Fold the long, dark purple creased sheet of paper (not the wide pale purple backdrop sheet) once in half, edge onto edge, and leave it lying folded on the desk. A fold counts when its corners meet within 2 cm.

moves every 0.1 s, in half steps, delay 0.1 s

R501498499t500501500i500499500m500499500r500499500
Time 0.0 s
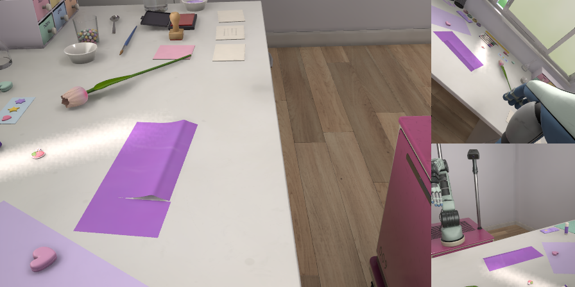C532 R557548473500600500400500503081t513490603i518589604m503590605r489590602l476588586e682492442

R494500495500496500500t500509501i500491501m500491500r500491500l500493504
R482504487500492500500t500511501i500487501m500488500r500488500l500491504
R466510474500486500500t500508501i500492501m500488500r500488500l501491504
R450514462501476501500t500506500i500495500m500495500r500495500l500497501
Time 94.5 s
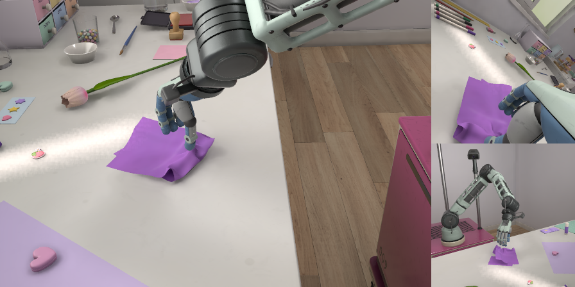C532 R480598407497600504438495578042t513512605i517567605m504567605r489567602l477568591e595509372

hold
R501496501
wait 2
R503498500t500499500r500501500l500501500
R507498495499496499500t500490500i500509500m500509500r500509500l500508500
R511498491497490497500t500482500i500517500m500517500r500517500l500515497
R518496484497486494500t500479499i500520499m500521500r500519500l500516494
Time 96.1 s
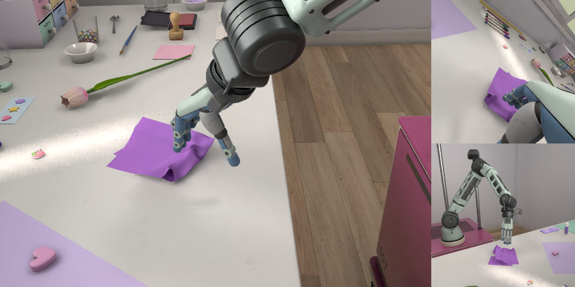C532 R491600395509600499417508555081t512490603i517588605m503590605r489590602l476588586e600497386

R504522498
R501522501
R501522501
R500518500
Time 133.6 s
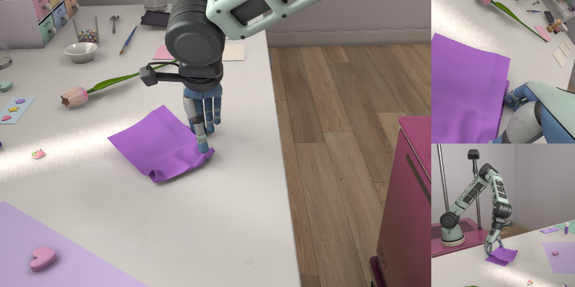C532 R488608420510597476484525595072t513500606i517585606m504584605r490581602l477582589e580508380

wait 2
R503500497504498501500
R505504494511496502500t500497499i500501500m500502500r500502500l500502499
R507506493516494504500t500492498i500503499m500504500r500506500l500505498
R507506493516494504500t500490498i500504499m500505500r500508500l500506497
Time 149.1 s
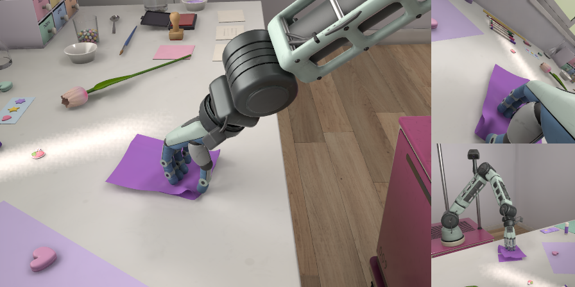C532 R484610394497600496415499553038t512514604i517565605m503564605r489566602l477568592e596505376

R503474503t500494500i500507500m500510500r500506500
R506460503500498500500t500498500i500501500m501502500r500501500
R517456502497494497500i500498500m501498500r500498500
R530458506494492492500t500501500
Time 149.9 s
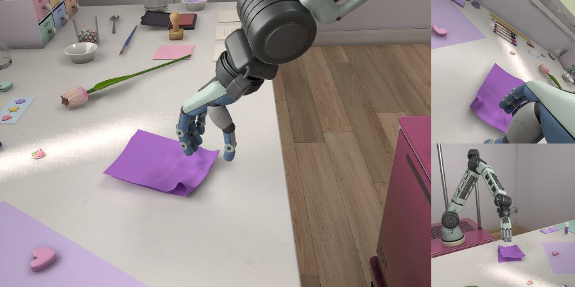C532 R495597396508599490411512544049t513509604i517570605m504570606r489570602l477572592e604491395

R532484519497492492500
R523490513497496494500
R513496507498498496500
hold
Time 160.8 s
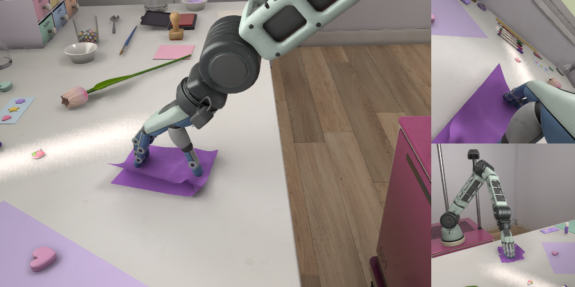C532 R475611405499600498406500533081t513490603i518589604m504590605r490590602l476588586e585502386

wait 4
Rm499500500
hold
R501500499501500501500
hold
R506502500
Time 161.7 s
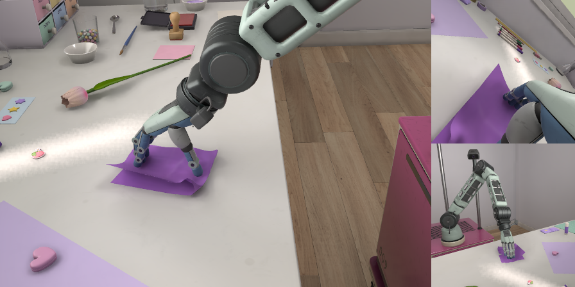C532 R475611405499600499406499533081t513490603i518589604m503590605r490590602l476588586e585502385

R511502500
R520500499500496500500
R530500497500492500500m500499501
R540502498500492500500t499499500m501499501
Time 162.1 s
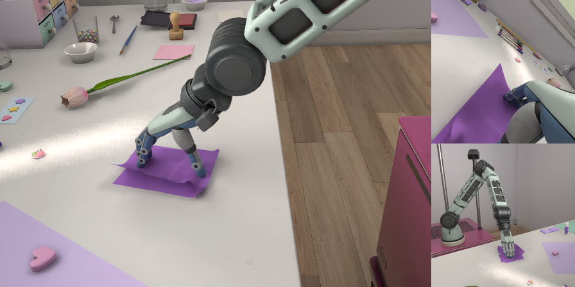C532 R478611404498600499405499531081t513490603i518589604m503591605r490590602l476588586e587500387

R551502498499490499500m501498501
R555502496499488499500
R558502496500486500500t500498499m500497501
R558502496501486499500m500496501
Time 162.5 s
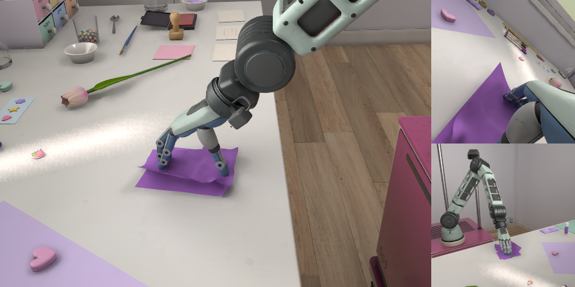C532 R488611404498600499403498523081t512490603i518589604m504592605r490590602l476588586e594494394

R559502495500486497500
R556502495499488499500m500496501
R558502496499488499500m500495501
R555502496500488497500
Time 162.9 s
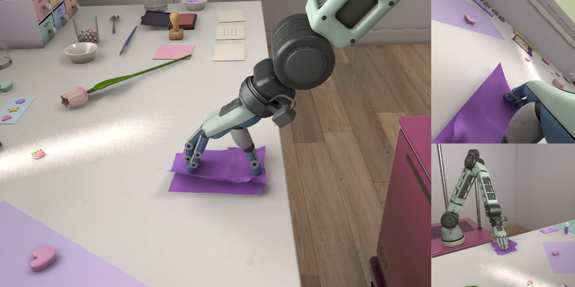C532 R500611402498600499401498514081t512489603i518589604m504592605r490590602l476588586e601488401

R552502496500488497500m499494501
R544502497500490497500t501501500
R538502497499492499500
R530502497500494500500t501502500m500494501
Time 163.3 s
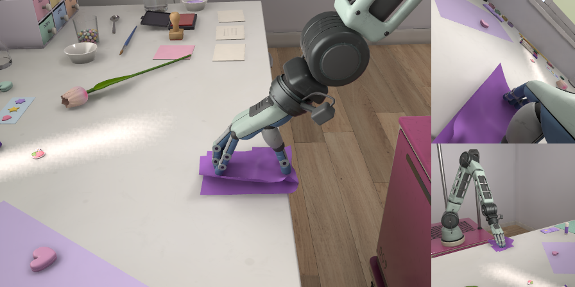C532 R510611401498600499400498505081t513489603i518589604m503591605r490590602l476588586e606485407

R521502498500496497500t500502500
R511502500500498497500t500503500
R507502501t499501501
Rt499499501m501494502
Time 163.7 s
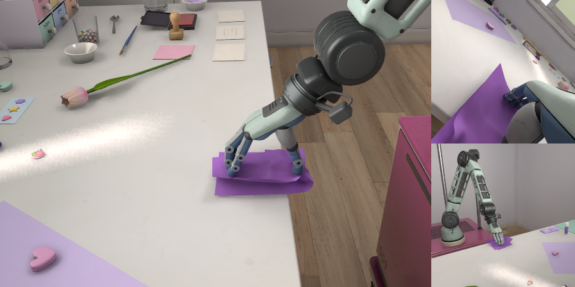C532 R513611401498600499400498503081t513492603i518589604m503590605r490590602l476588586e607484408

hold
Rt500498500
R503502500
hold
R503502500500500503500
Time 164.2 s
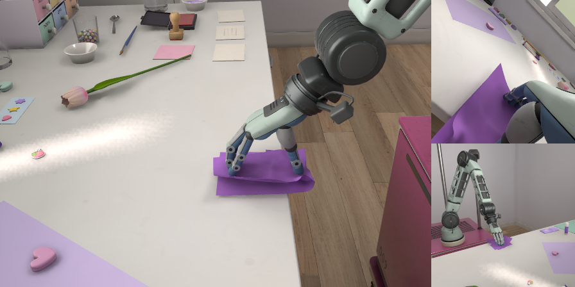C532 R513611401498600499400498503081t513489603i518589604m503590605r490590602l476588586e608484408

R506504500500500506500
R506504500499500507500
R504504501499500510500
R503504500500500511500m500497500
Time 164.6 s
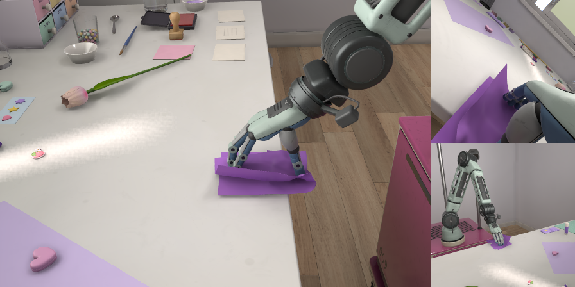C532 R514611401491600499400491503081t513489603i518589604m504587606r490590602l476588586e608484407

R503504500500500508500
R503502500500500508500t500501500m500499500
Rm500501500
R503500500500500503500m500503500
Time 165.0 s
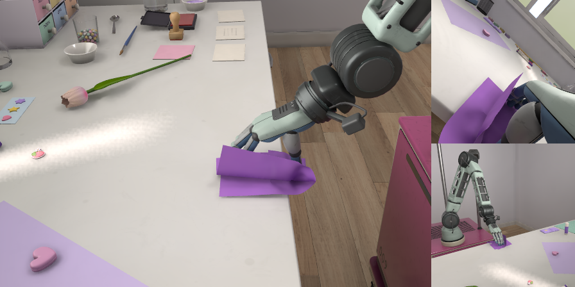C532 R514612401485599499401485502081t513489603i517589604m504586606r490590602l476588586e608485406

Rm500504499
hold
hold
hold
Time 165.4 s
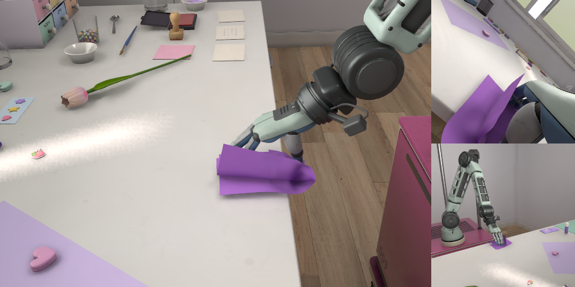C532 R514612401485599499401485502081t513490603i517589604m504590605r490590602l476588586e608485406

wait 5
Rt500501499
Rt500502500
Rt500503500
Rt500504501
hold
Rt501502501
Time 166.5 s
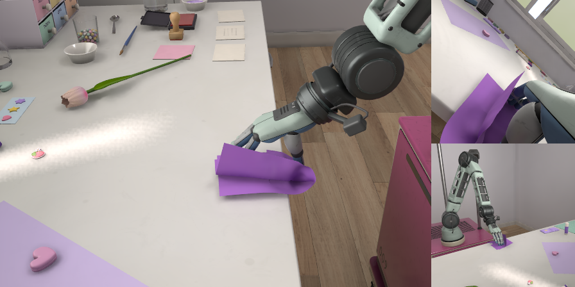C532 R514612401485599499401485502081t512492603i517589604m504590605r490590602l476588586e608485406

hold
Rt501501500
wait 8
R499498501500500494500
R497496500500500489500
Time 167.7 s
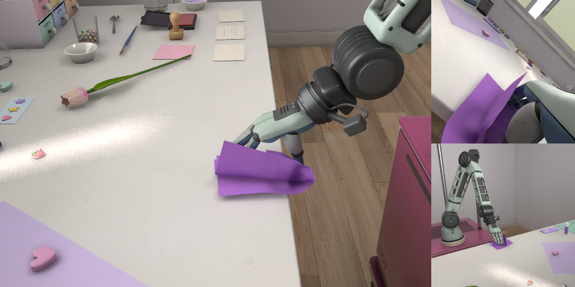C532 R514612401485599499401485502081t513493603i517589604m504590605r490590602l476588586e608485406

R497492500498500485500
R497488500499500480500
R497488500501500479500
R497488500499500477500t499498501
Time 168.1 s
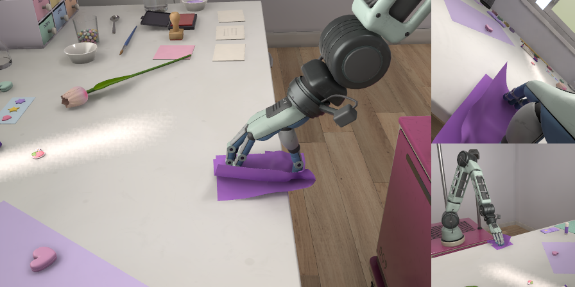C532 R513611401499600498400499502081t513493603i517589604m504590605r490590602l476588586e607484409

R499490501501500479500t499497500
R499490501501500482500t499497500
R497492500499500486500m499499501
R499494501500500489500t500499500
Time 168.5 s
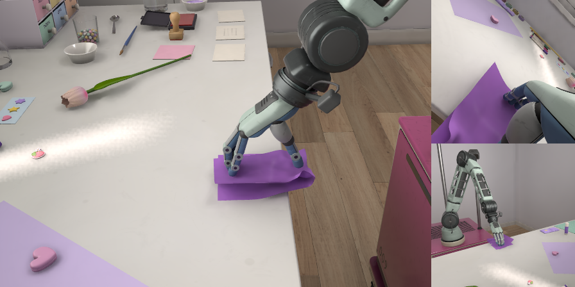C532 R513609401514599498401514502081t513490603i517589604m504590605r490590602l476588586e605484410

hold
hold
Rm500499500
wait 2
R499498499
R493500499
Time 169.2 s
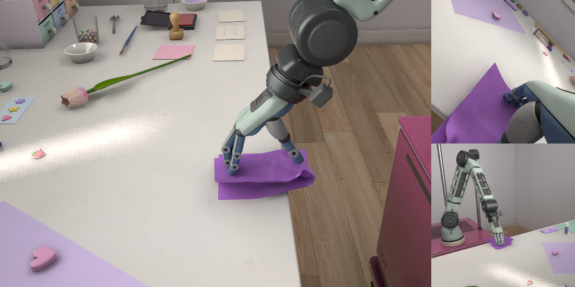C532 R513608401517599498401517502081t513489603i517589604m503590605r490590602l476588586e605484410

R483502501
R473502502
R462502503
R451504503m500503500
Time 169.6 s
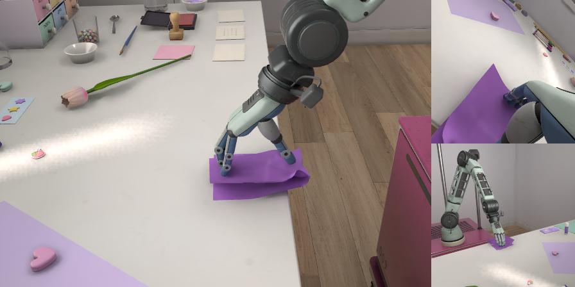C532 R508608401517599498401517503081t513490603i517589604m503587605r490590602l476588586e600485409

R445506504
R445508504m500505500
R445508504
R449508505m500508500
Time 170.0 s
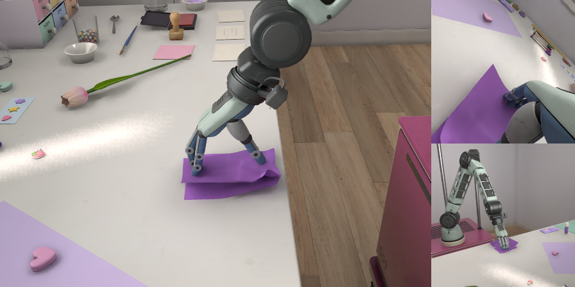C532 R496609402516599498401516503081t513490603i517589604m504585605r490590602l476588586e590488408

R455508505m500509500
R465508503m500510500
R475508501
R482506502m499509499
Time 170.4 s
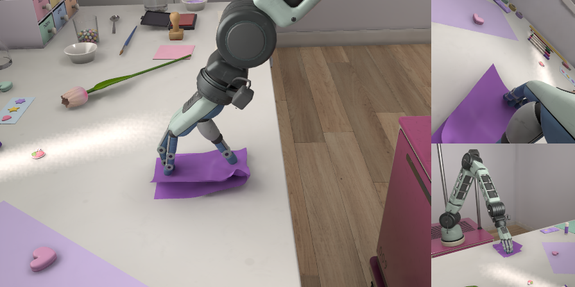C532 R486609403516599498401516503081t513489603i517589604m504587605r490590602l476588586e584491407

R490506502m499509499
hold
hold
Rm500503500
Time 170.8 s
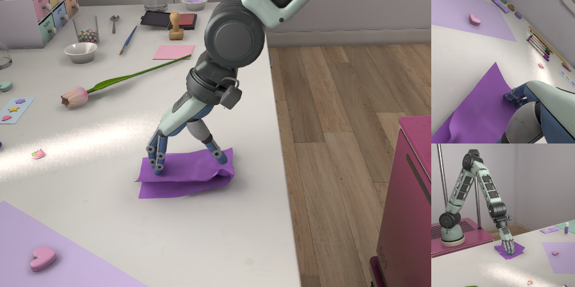C532 R484609403516599498401516503081t513489603i517589604m503594604r490590602l476588586e583491407

Rm500501501
R500496500500500500500m500500501
R500492500500500497500m500499501
R501484501m500497501
R502470504m500496500
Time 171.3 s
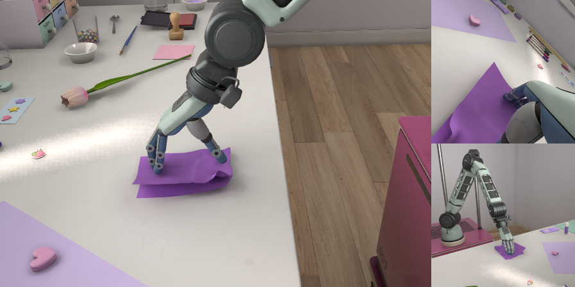C532 R484608403516599498401516503081t513490603i517589604m503594605r490590602l476588586e584491407

R506452503
R513440504m500498500
R526440505
R540446507
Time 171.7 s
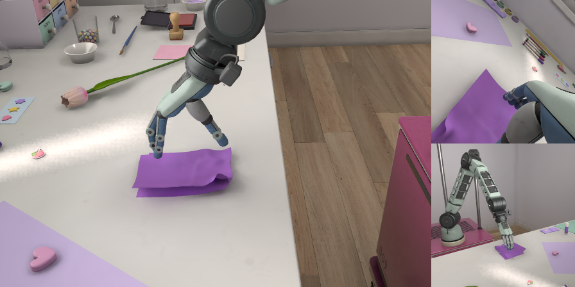C532 R486598404517599498401517503081t513490603i517589604m503590605r490590602l476588586e592487410

R554458509
R561472510
R563484512
R564492510
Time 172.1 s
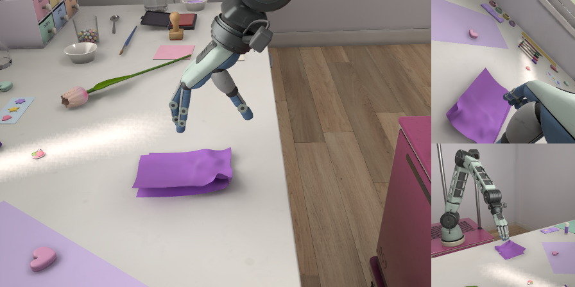C532 R497590405517599498401517502081t513490603i517589604m503590605r490590602l476588586e604482418

R561498510
R551502509e535490527
R538504506
R527502503
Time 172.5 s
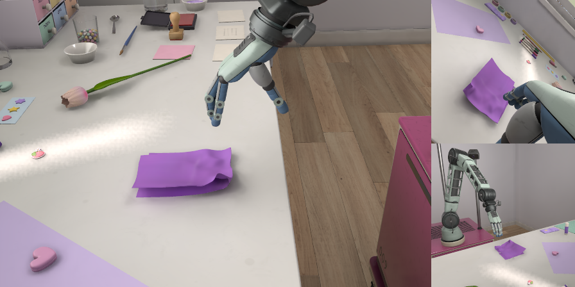C532 R509590407517599498401517502081t513490603i517589604m503590605r490590602l476588586e612479425

R516500504
hold
hold
hold
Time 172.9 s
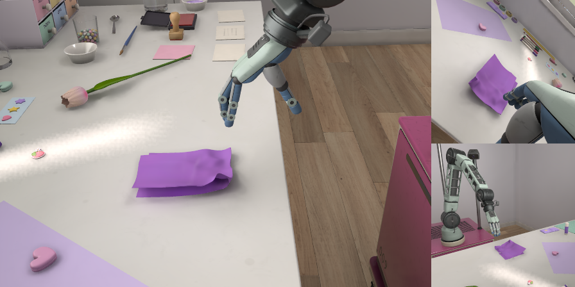C532 R512591408517599498401517502081t513490603i517589604m503590605r490590602l476588586e613479426

R496498496500502500500
R488498492500504500500
R480500489499506501500
R471502484500506503500
R460504479500508503500
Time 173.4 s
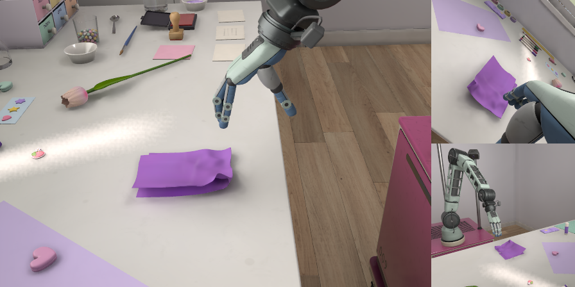C532 R508591406516599497402516506081t513490603i517589604m503590605r490590602l476588586e611480419

R451506474500512503500
R447508472500512500500
R449510472500510500500
R449514475500510500500
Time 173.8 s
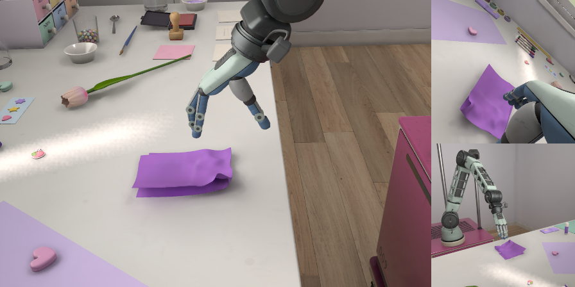C532 R497593400515599496402516514081t513490603i517589604m503590605r490590602l476588586e602486407

R448518477499512499500
R455524481498510496500
R464528486498506493500
R480530492498502490500
